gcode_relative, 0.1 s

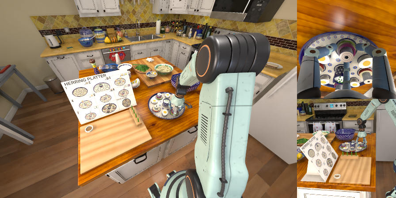R 373 -226 36, -1 0 -100, 28 96 0, 55, tips 0 -36 147, 30 17 147, -31 18 147. Base. Camera 45 172 616, 64 -33 -70, -47 -89 0

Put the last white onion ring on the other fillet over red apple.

G91 G1 X-0.1 Y0.0 Z6.0 A0.0 B0.0 C0.0 S55.9
